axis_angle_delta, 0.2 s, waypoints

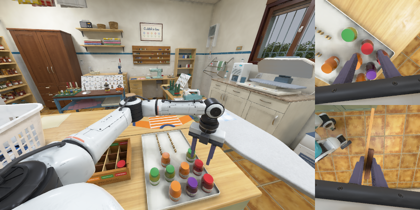R 339 -300 296, 0 -1 -100, 73 -69 0, 19. L 518 173 117, 0 0 -100, 21 -98 0, 58. Base. Head 46 25. Camera 134 66 544, 63 65 -42, 72 -70 0

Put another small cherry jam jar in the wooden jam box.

right position: 0.0 0.0 0.0; gripper: 0.0
left position: 0.1 0.1 -1.1; rotation: -0.46 -0.89 -0.04 0.1
head: -0.1 0.1
